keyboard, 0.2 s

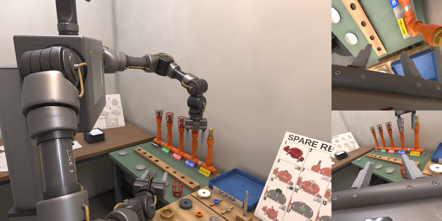R -36 483 836, 19 0 98, 98 0 -19, 66. L 156 465 1149, -1 100 1, 100 1 -4, 65. Base. Camera 668, 0 25 97, 100 -1 0

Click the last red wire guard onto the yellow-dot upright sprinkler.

L> a16 f25 s36 z3
